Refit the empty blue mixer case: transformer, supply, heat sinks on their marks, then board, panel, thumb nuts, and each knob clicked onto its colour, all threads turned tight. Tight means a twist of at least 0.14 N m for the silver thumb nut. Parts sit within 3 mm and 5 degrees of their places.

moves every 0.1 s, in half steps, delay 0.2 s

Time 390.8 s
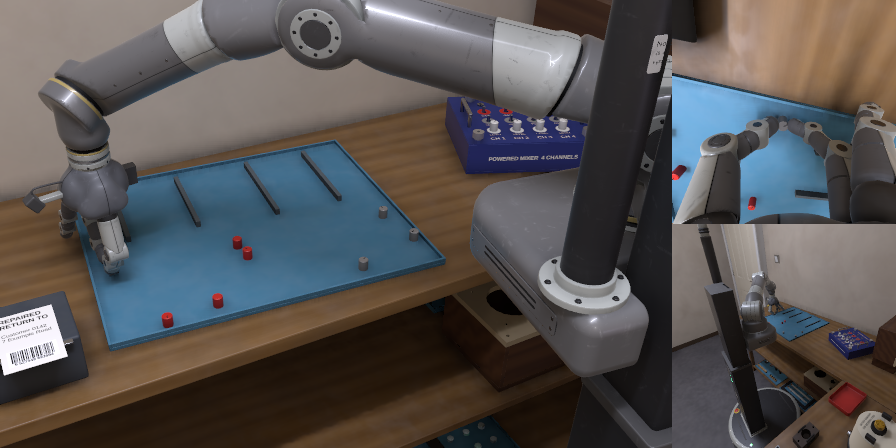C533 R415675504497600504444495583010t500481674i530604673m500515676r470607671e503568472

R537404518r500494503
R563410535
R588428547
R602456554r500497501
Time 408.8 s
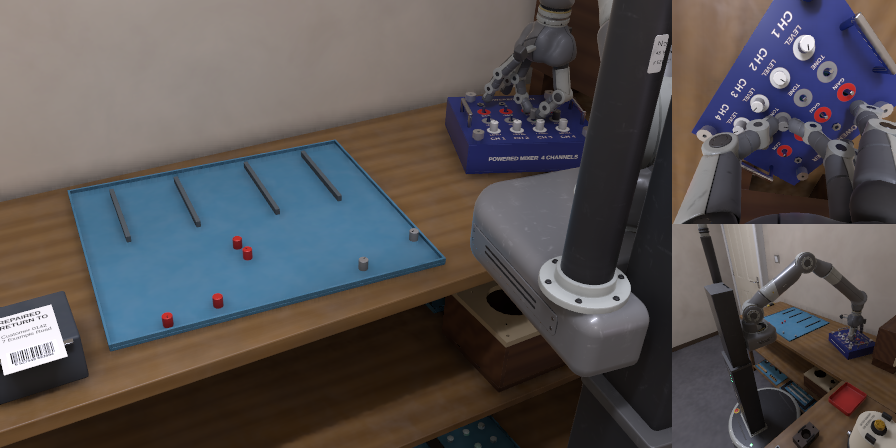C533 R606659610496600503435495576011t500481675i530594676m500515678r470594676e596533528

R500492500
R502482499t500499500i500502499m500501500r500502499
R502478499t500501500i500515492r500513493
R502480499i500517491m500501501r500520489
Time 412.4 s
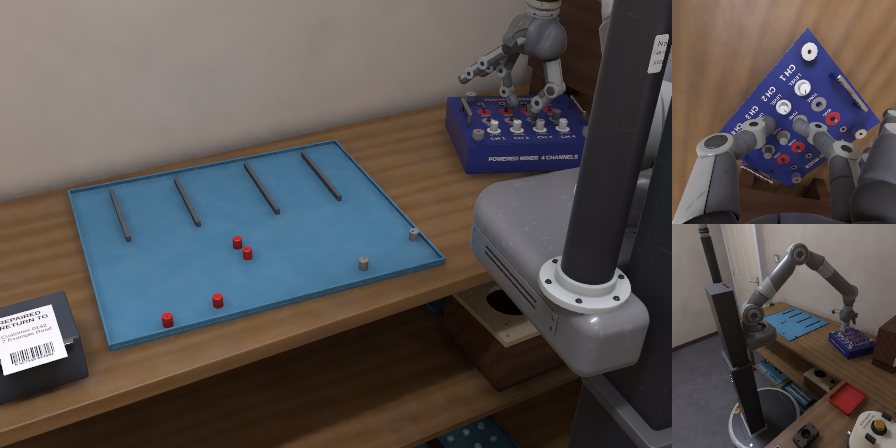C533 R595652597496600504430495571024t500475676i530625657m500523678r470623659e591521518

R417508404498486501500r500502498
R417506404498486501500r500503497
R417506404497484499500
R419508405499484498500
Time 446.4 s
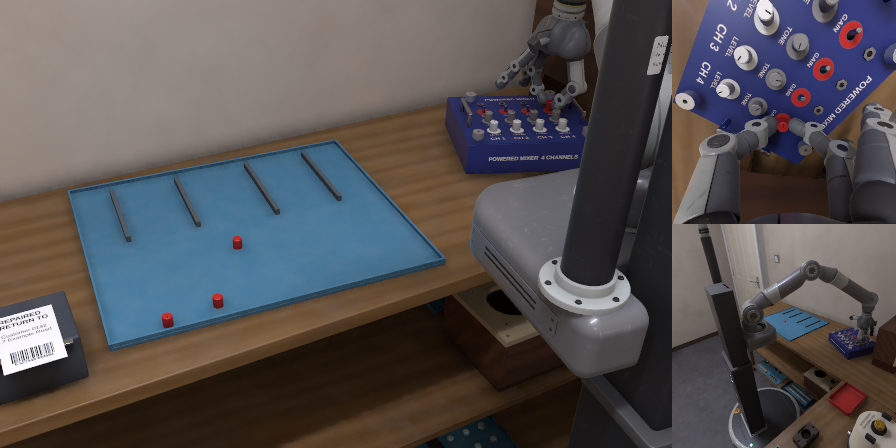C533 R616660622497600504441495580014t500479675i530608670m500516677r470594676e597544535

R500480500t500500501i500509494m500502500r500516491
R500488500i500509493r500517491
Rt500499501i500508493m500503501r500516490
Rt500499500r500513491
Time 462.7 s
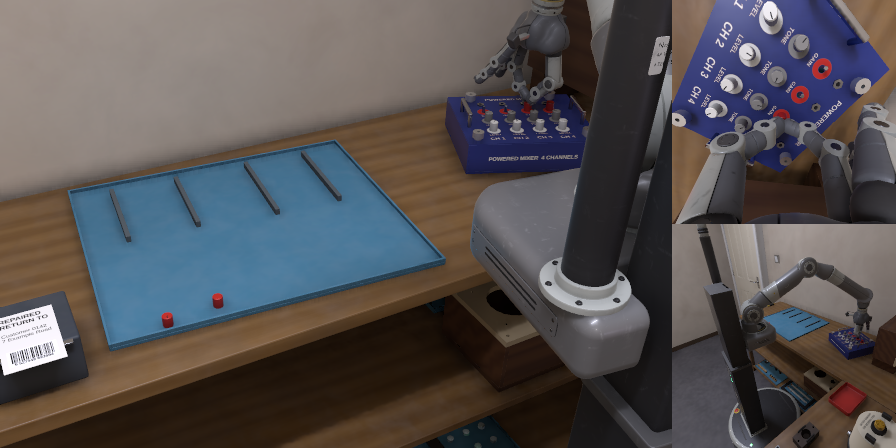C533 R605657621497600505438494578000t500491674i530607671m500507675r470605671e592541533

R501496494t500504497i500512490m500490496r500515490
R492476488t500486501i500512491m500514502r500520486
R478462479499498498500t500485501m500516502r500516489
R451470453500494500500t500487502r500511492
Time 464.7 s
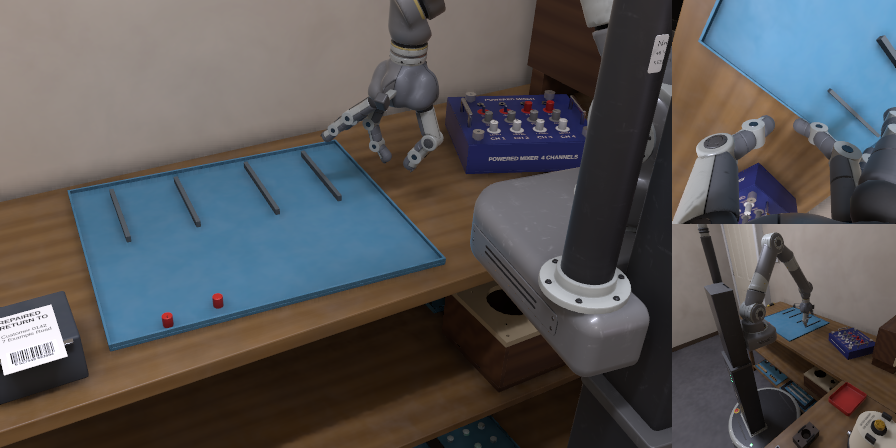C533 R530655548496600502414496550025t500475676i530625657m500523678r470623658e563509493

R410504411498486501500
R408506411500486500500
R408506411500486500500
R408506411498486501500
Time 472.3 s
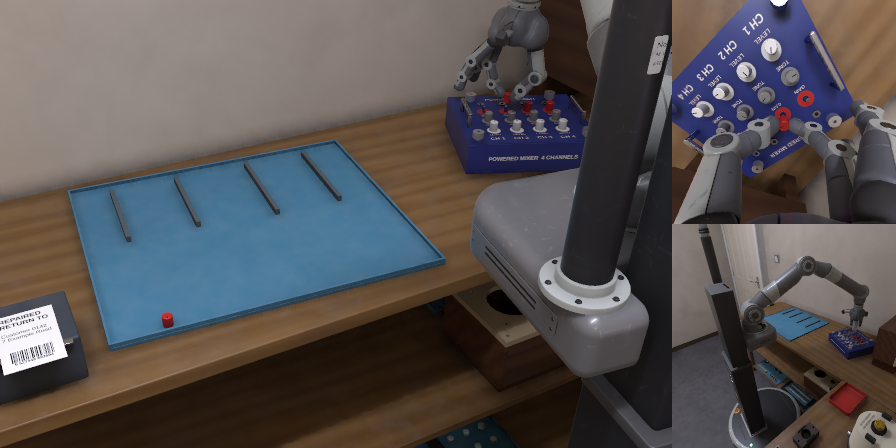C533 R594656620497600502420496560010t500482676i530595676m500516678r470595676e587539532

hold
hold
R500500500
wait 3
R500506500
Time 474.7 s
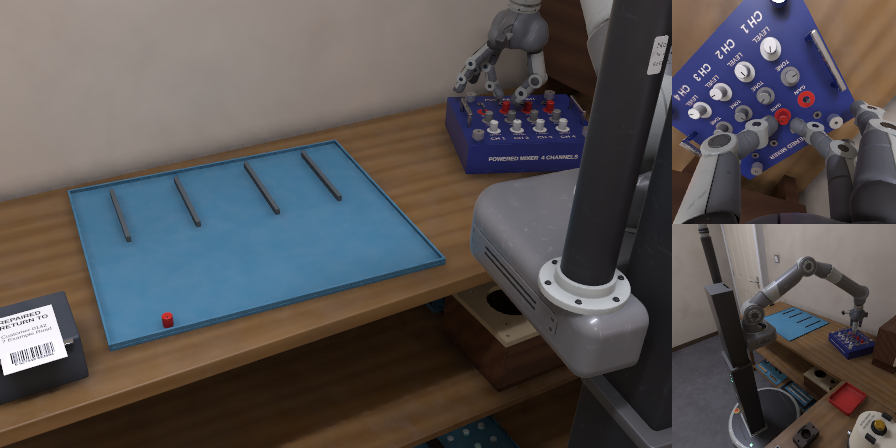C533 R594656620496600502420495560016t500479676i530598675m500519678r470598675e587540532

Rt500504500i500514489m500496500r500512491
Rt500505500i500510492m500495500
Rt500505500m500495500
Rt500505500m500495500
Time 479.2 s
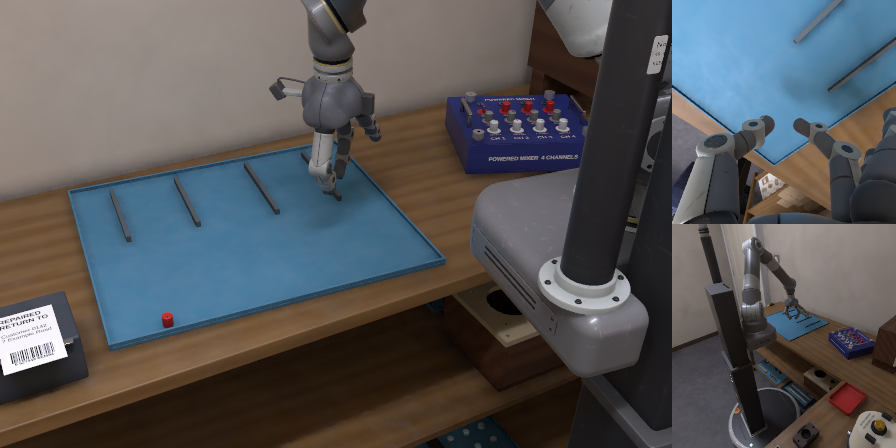C533 R502653528501600505539495592025t500475676i530624657m500523678r470625657e536515464

R408502408498536501500
R409502409501536502500
R409502409501538502500
R409502409498538501500
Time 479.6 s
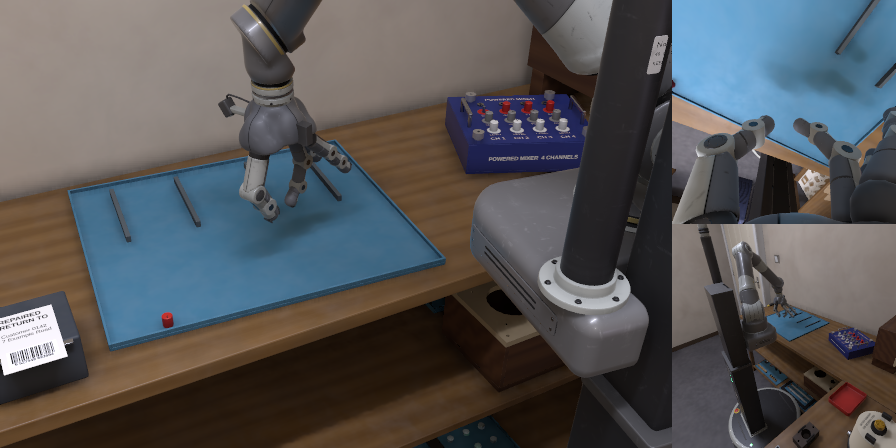C533 R482654508503600504564495577025t500475676i530624657m500523678r470625657e528520448

R409504409498538501500e470546435
R409506409498538501500
R413514412500536500500
R431538431501528502500
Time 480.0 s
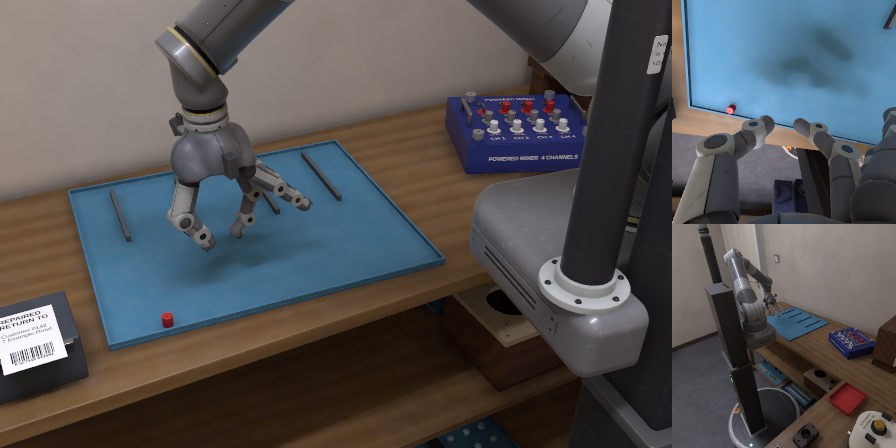C533 R461654487504600503584495554025t500475676i530624657m500523678r470625657e521529433

R452560451499520503500
R473558475
R491544494499504503500
R501522502
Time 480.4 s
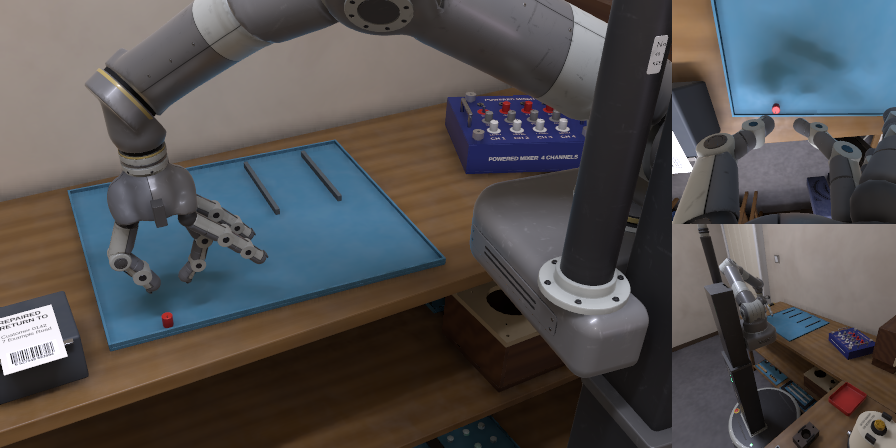C533 R446662471505600503594495534025t500475676i530624657m500523678r470625657e514543424

R504506502
R501500502
hold
hold
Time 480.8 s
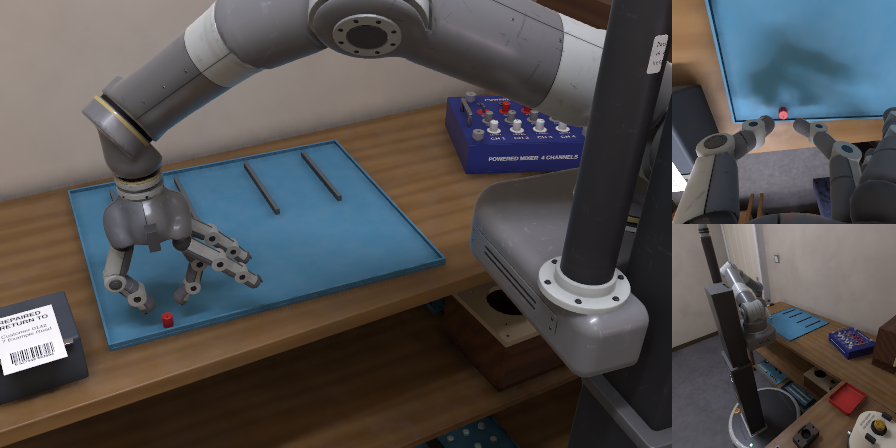C533 R444668470504600503595496532025t500475676i530624657m500523678r470625657e512546424

hold
R501516502499500498500
R501534502
R501538504t500503499i500499502m500495499r500498502
R501528504t500502500i500501500m500498500r500499500
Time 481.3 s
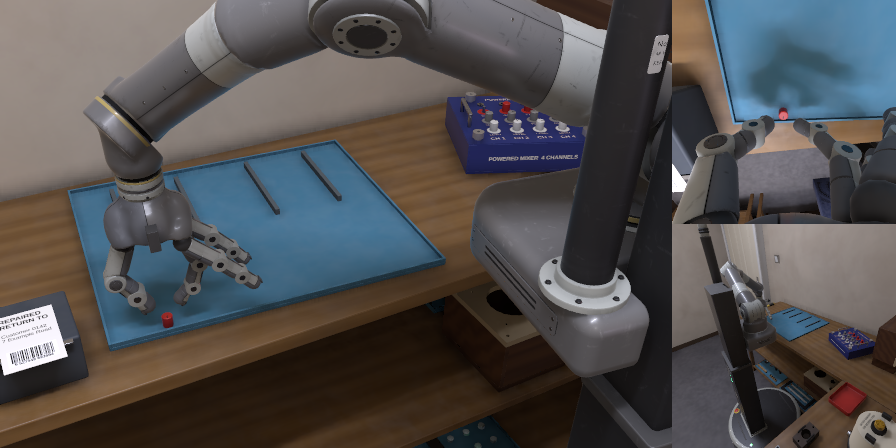C533 R444670470504600502595496532025t500475676i530624657m500523678r470625657e512547424

R503516501t500504499i500498502m500494498r500498501
Rt500501500i500499500m500500501r500501499
Ri500500499m500501501
Rt500503501i500503497m500498501
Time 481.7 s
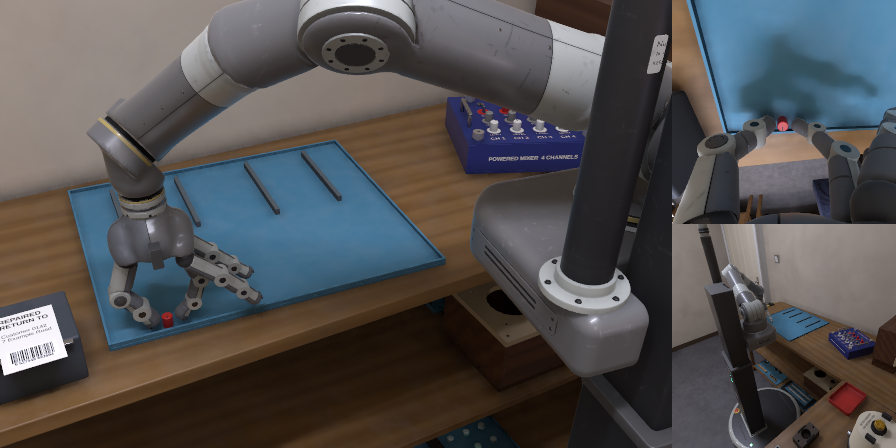C533 R444676471504600502594495532020t500477675i530625657m500520677r470623658e510551425

Rt500504501m500495500
Rt500504500m500495500
Rt500505500m500495500
Rt500503499m500496498
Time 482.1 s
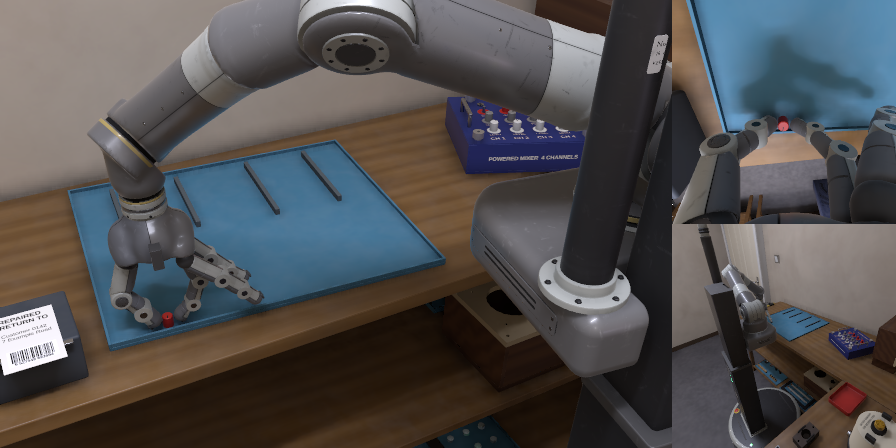C533 R445676471504600502595495532015t500479676i530620661m500518678r470625657e510551425

Rt500507497i500501499m500489495r500495505
Rt500511495i500497502m500483492r500493506
Ri500494505m500483492r500493506
Rt500511496i500494504m500482493r500492506
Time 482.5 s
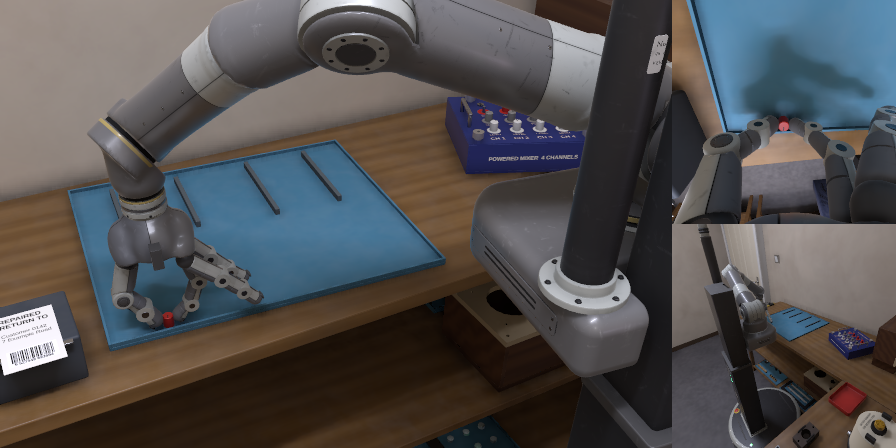C533 R445676471504600502595495532012t500481676i530620661m500516678r470624658e510551425

Ri500496503r500492506
Ri500497502r500492506
Ri500495503r500492505
Ri500497502r500492505
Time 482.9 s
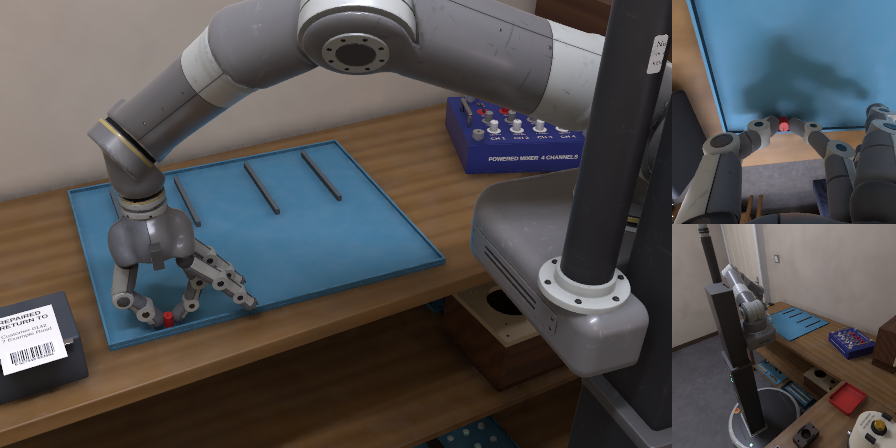C533 R445676471504600502595495532010t500482675i530611668m500515678r470614666e510551425

R500496500i500496502r500494504
R501474502i500496502r500494504
R503448505500498500500
R516420516i500495502r500499500
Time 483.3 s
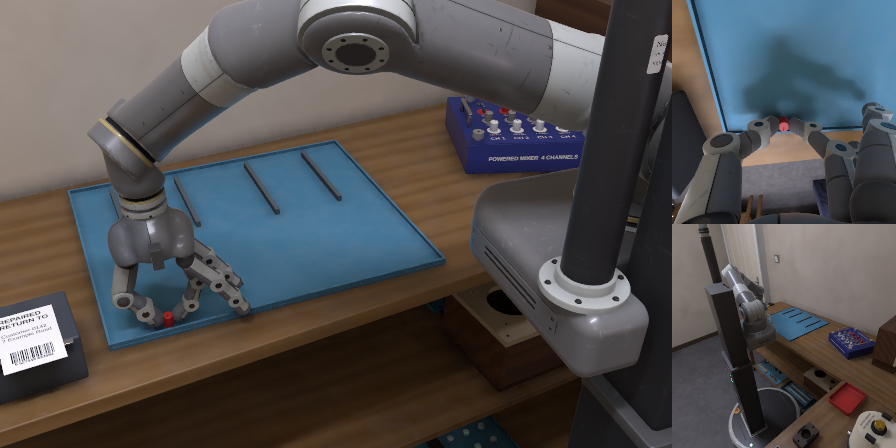C533 R445676471504600502595495532010t500482676i530607671m500515678r470605672e510551425

R529404529499498498500i500495502
R549410554499496498500i500495502r500501499
R568430575499494498500i500494502r500497501e536438528
R581458587499492498500
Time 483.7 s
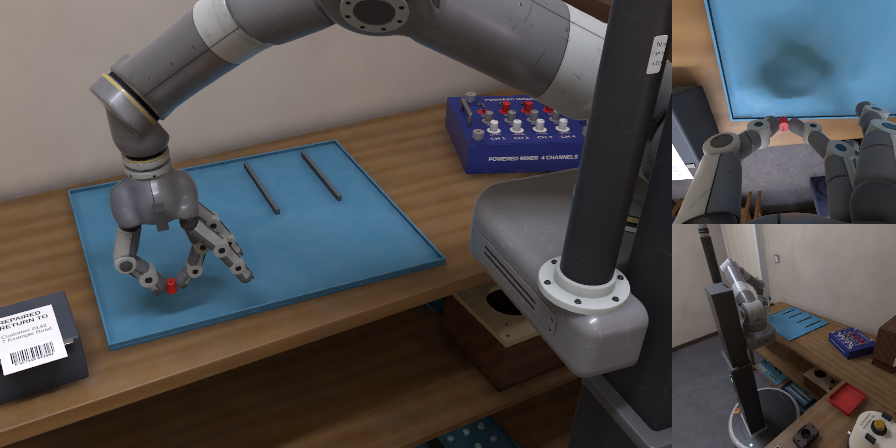C533 R448660474504600502594496534010t500482676i530600674m500515678r470601674e516540426

R586482591500490500500r500496502
R587496596500492500500r500496502
R587498596501492497500
R589500594501492497500
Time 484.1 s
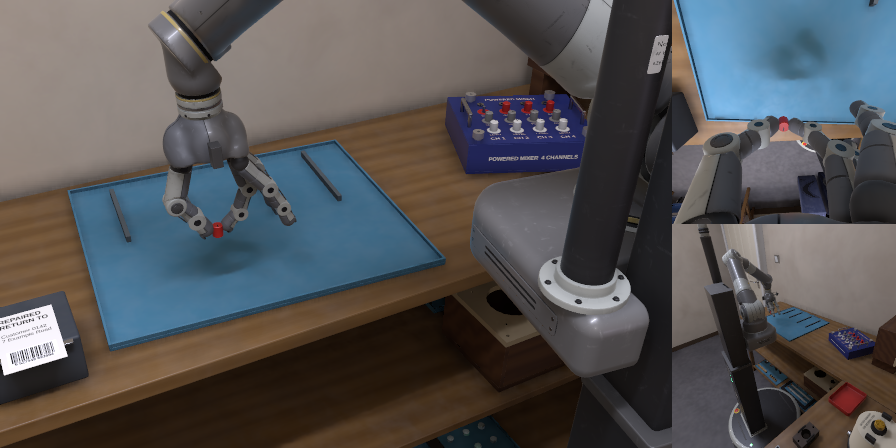C533 R465649492503600502592496540010t500482676i530594676m500515678r470598675e523527434

R589500594502492499500
R589500594500492500500
R589500594500492500500
R587500596502492499500
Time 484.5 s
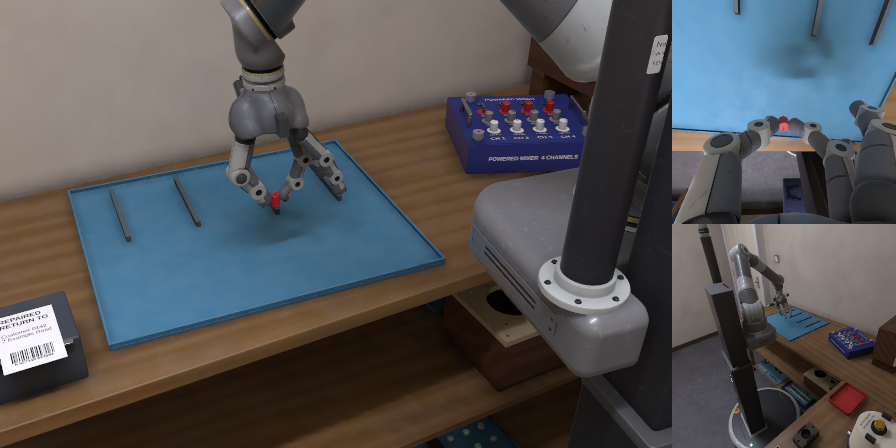C533 R484649514504600502589496545010t500482676i530594676m500515678r470595676e527521447

R589500594502492499500e512498560
R589498594502492499500
R589498594500492500500
R587500596500492500500
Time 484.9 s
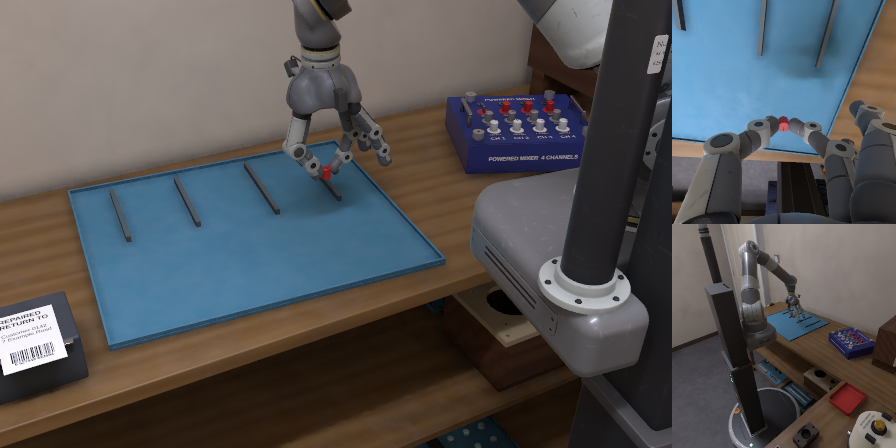C533 R504649535503600502586496551010t500482676i530594676m500515678r470595676e531519462

R587500596502492499500
R586498594502492499500
R588500593500492500500
R589500594500490500500
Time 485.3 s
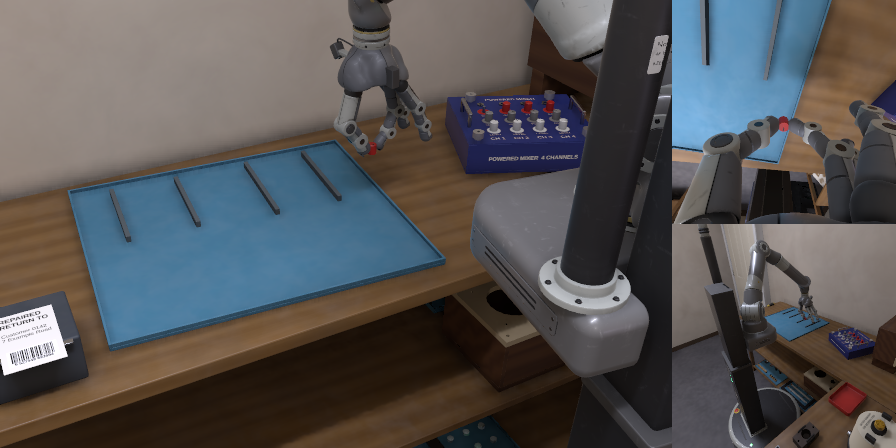C533 R524649556503600502582496557010t500482676i530594676m500515678r470595676e535519478

R587500596502490499500
R586500594502492499500
R589500594502492499500
R589500594501492502500e537532572
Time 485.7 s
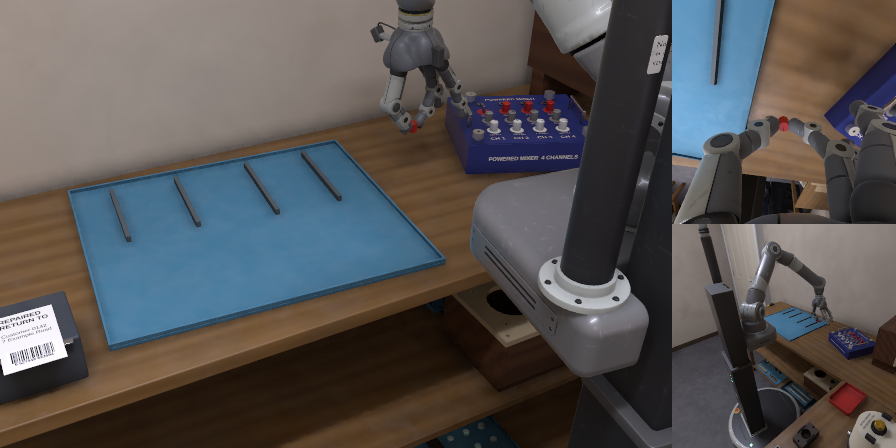C533 R543649577504600502578496563010t500482676i530594676m500515678r470595676e542523495

R589498594501492502500
R587498596503492501500
R586502594503492501500
R579510584502492499500
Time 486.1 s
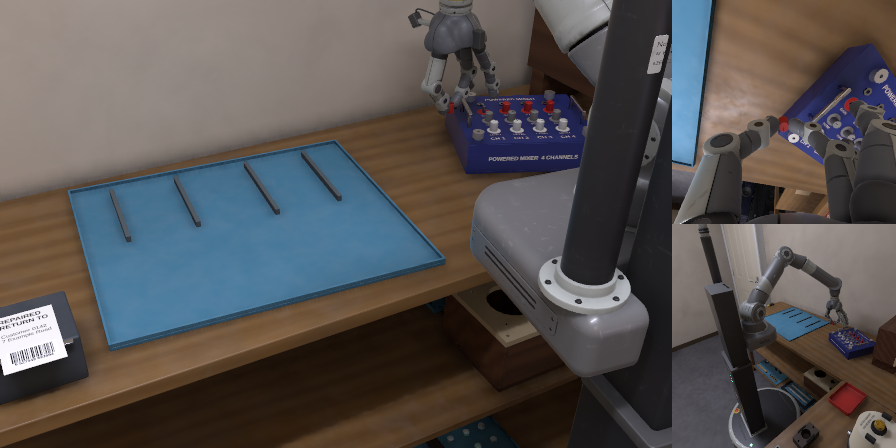C533 R563649598503600502573496568010t500482676i530594676m500515678r470595676e551531512

R565518570502494499500
R537526540
R513528515
R502520503503500501500
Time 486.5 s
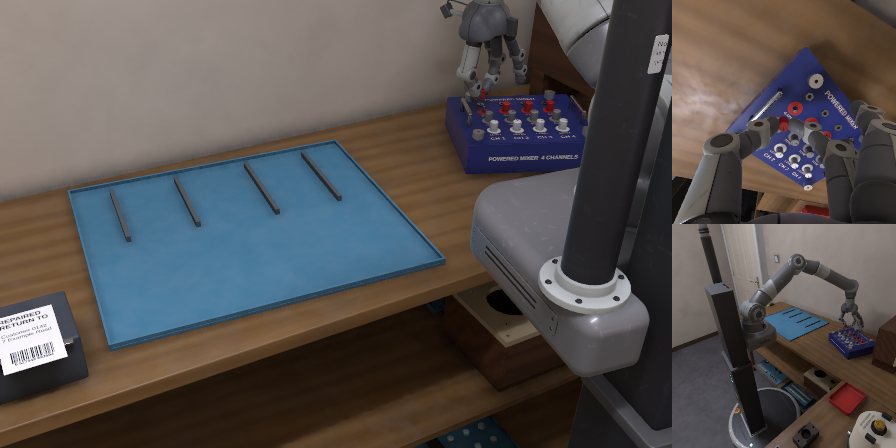C533 R580651617504600502569496572010t500482676i530594676m500515678r470595676e562542527

R498510501
hold
hold
hold
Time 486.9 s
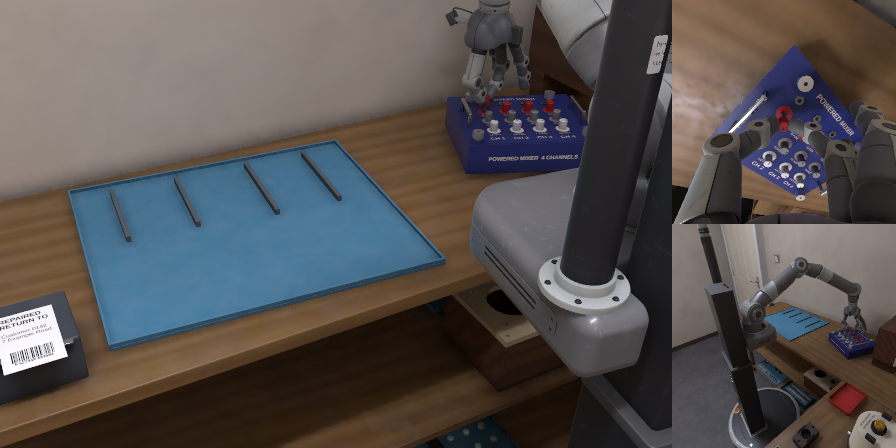C533 R583656619503600503569495572010t500482676i530594676m500515678r470595676e563545529

R500500500
hold
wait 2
R501506502
R501514502
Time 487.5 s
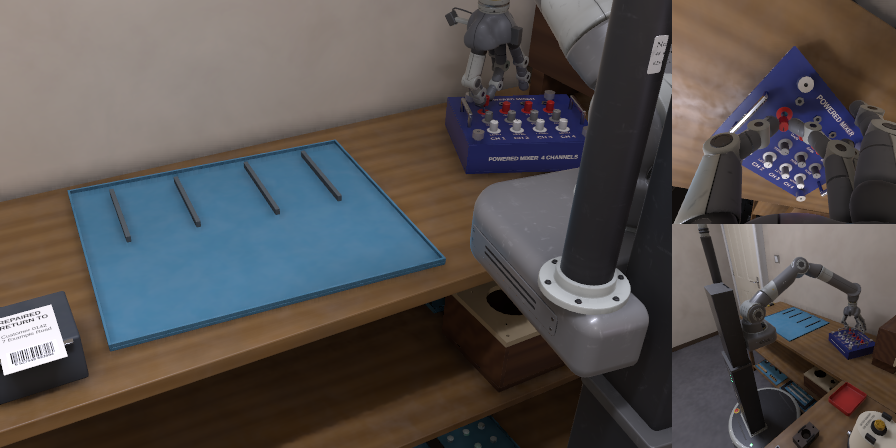C533 R582656619503600504569495572010t500482676i530594676m500515678r470595676e563545529

R499516503
R498514501
R500514500498500501500
hold
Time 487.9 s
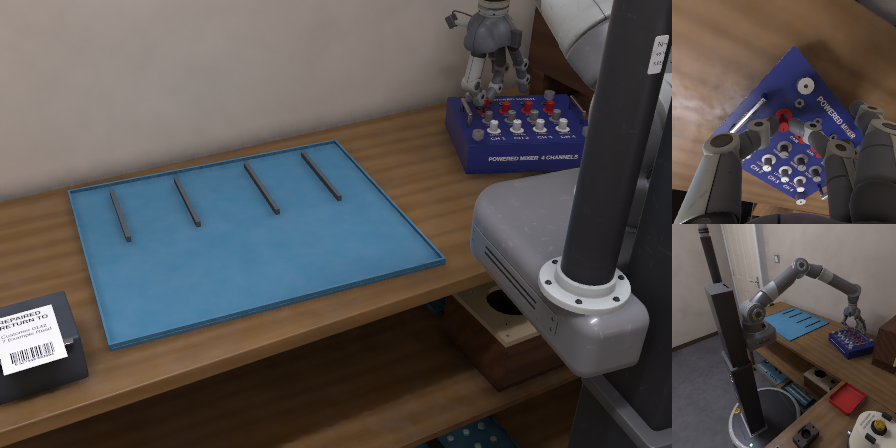C533 R582658620503600504569495572010t500482676i530594676m500515678r470595676e563546530

hold
hold
hold
hold
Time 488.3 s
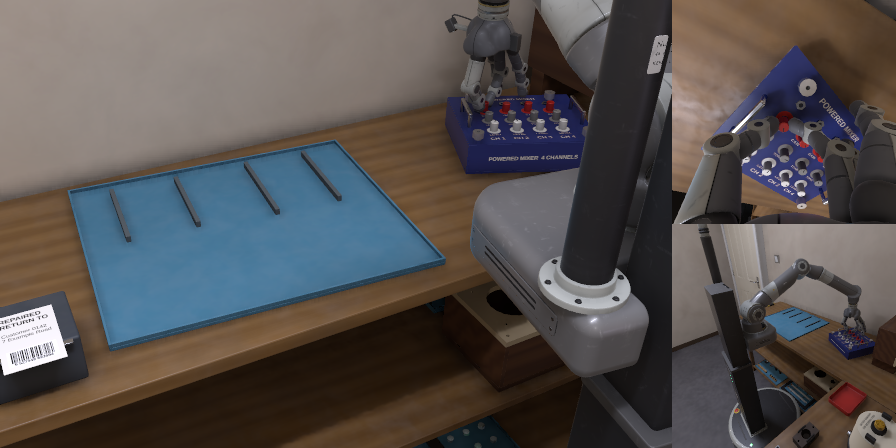C533 R582659620503600503569496572010t500482676i530594676m500515678r470595676e563547531

R500502500t500506498m500491497
Rt500501500m500499500
R500504500t500498500m500501500
Rt500497500m500502500
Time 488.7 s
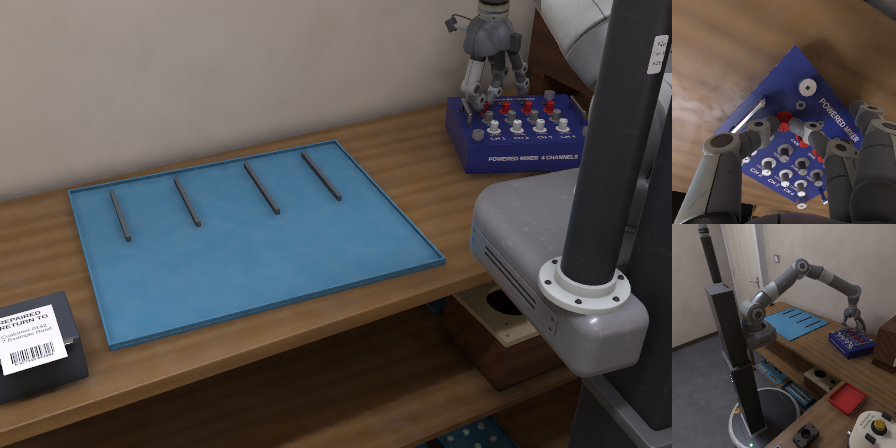C533 R582660620503600503569496572011t500482676i530594676m500516678r470595676e563547531

R502492499t500496499m500503499
R502484499t500501500i500502499m500500499r500502499
R502478499t500499500i500510495m500501500r500510495
R499478498i500516492m500501500r500517490
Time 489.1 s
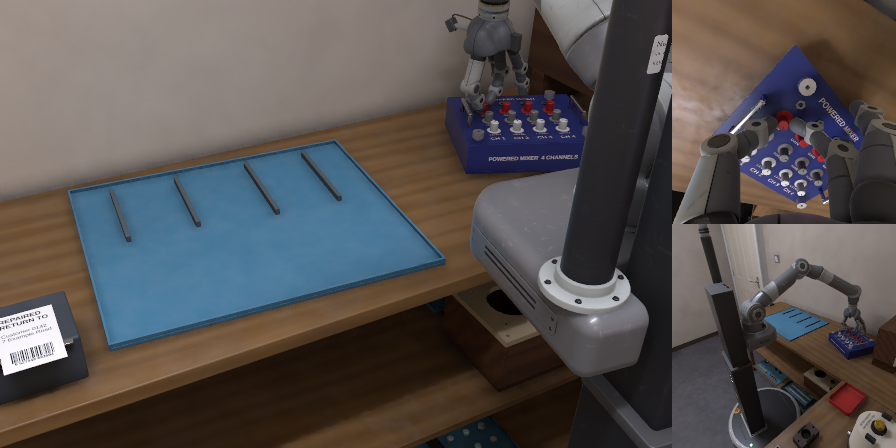C533 R583659620503600503569496572017t500478676i530594676m500518678r470595676e563547530

Rt500499500i500521488r500516490
R500496500r500516489
Ri500512491r500513490
R500500500t500505500i500509492m500496500r500510492
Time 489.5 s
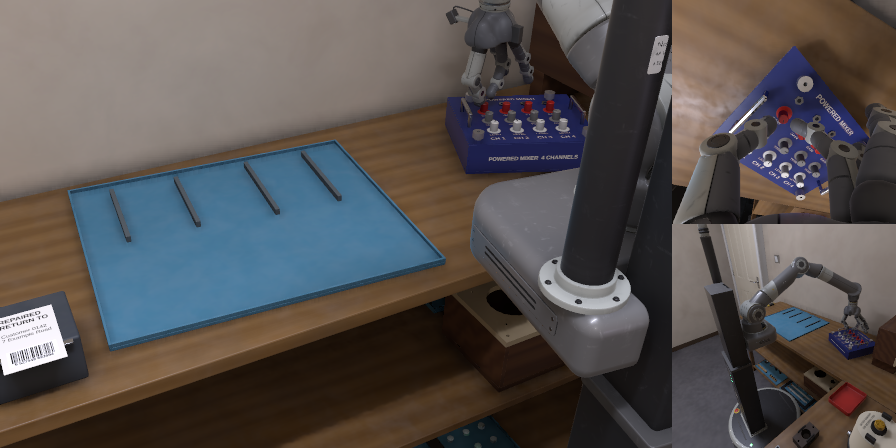C533 R582655619503600503569496572018t500478676i530613666m500519678r470612667e564544529

Rr500506495
Rt500505500i500504497m500496500
Rt500505500m500496500
Rt500505500m500496500
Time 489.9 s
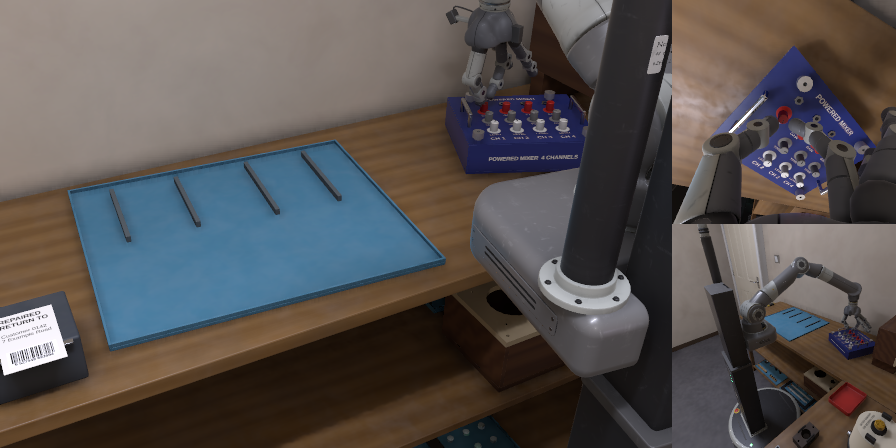C533 R582655619503600503569496572011t500482676i530623657m500516678r470625657e564545529

Rt500505500m500496500
Rt500505500m500496500
Rt500505500m500496500
R500502500m500496500
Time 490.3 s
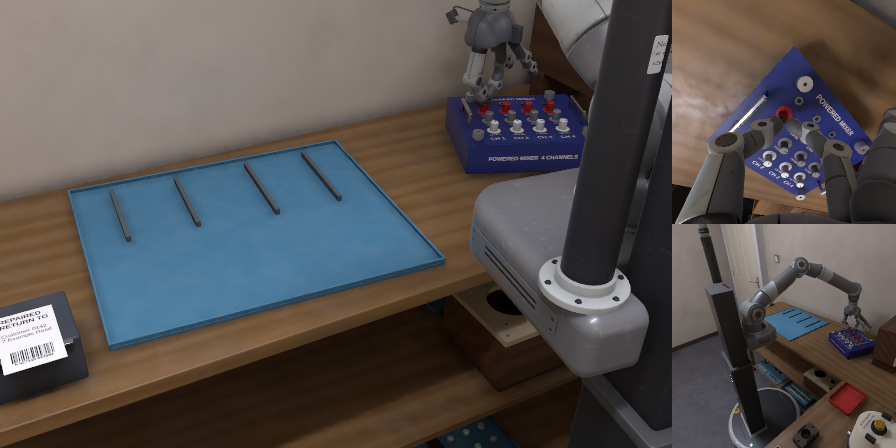C533 R582655619503600503569496572001t500487676i530625657m500512678r470625657e564545529

Rt500507497i500498501m500489496r500498501
R500508500t500512495i500493506m500482492r500492507
R500518500t500506497i500493506m500492496
R500524500t500503499i500492506m500496498r500492506
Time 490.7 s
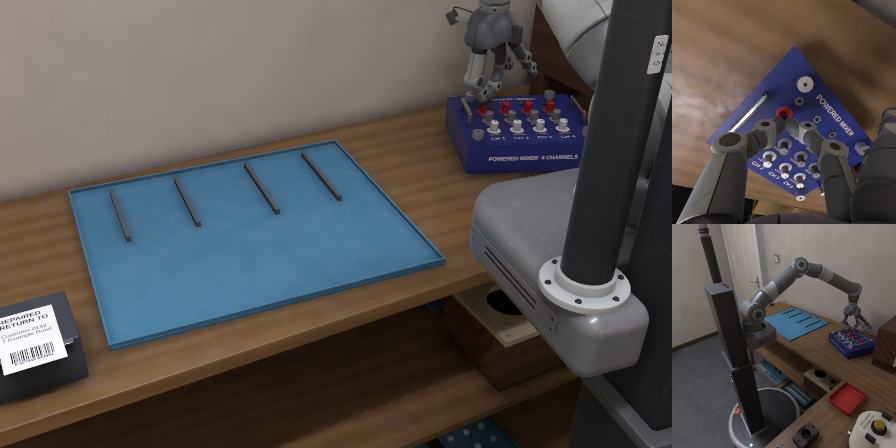C533 R582656619503600503569496572000t500490676i530623658m500509678r470623658e564545529

R500534500t500505498i500492506m500491496r500495504
R500538500t500505498m500489496r500498501
Rt500506498i500498502m500488496r500498501
Rt500507498m500487495r500499500
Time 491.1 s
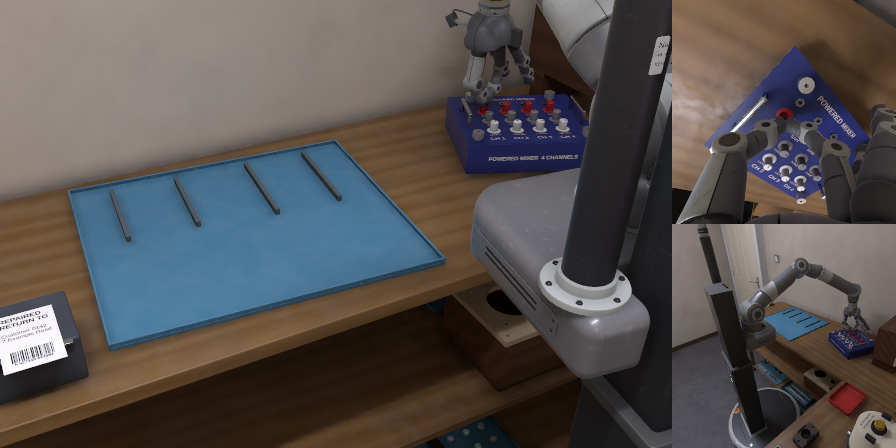C533 R582657619503600504569496572000t500492674i530614666m500510677r470615665e564546530

R502536499i500501499m500486495r500499500
Rt500508497i500502498m500484494
R502526499t500507498i500503497m500486495r500501500
R502506499t500500499i500507495m500494498r500506496
R502484496t500490501i500509493m500506500r500509493
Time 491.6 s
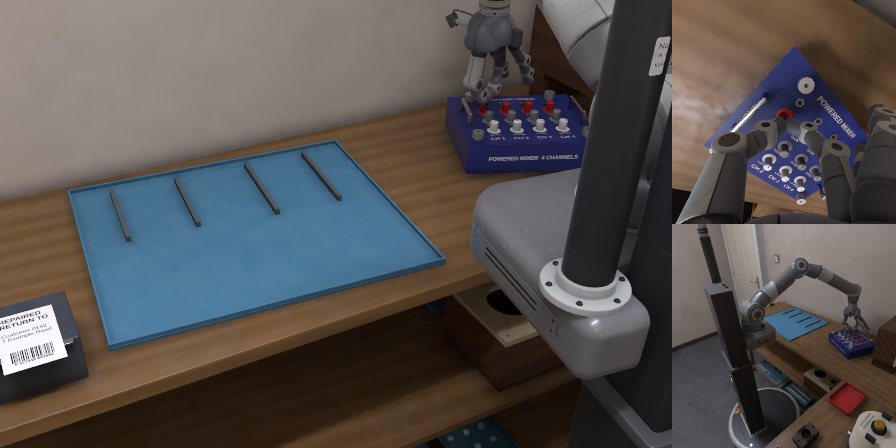C533 R582657619502600504569496572000t500492674i530614666m500510677r470613666e564546530

R503464493t500479502i500508493m500518501r500509492
R510444476t500473501m500526501
R522434454t500471501i500505496m500529501e495438457
R529426436t500478500i500503497m500521500
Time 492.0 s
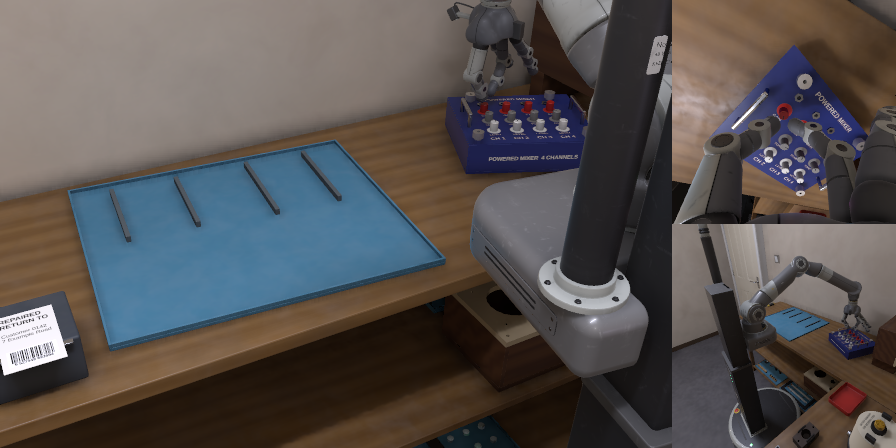C533 R583652618503600503569496572018t500479676i530620661m500520678r470622659e564543528

R533422424i500503497
R534426421i500505496
R532434430i500505496
R524450447
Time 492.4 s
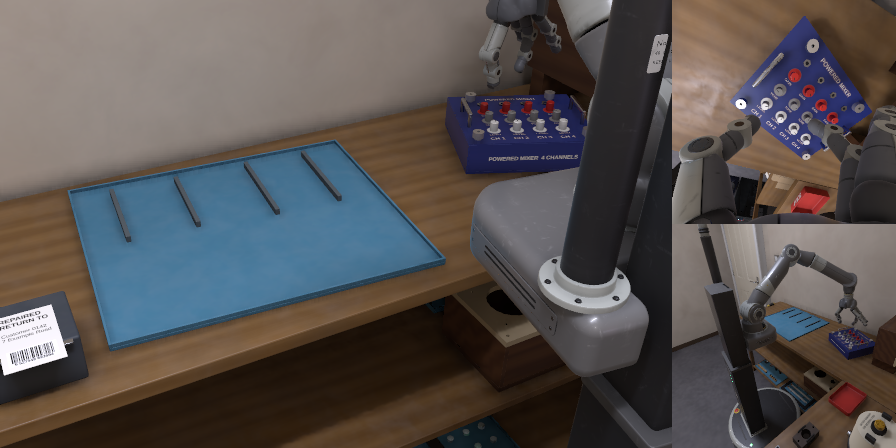C533 R589636603502600504569495572067t500454676i530620662m500545678r470624657e564527516

R517466464
R510480479
hold
hold
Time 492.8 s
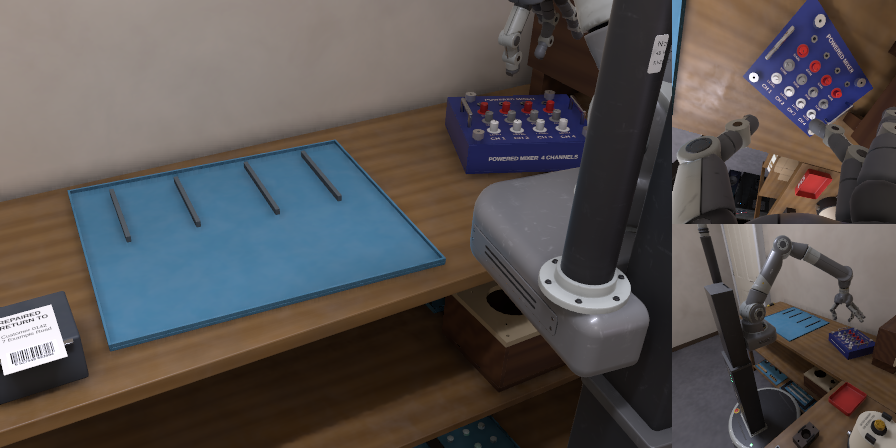C533 R594626593503600504569495572069t500453676i530624657m500545678r470624657e568515505

hold
hold
hold
hold
